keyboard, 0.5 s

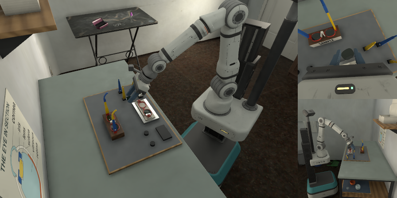R -93 647 736, -58 80 -13, -22 0 98, 41. Base. Camera 741, 0 67 74, 100 0 0

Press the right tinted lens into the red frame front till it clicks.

> d53 f27 w7 e15 x3
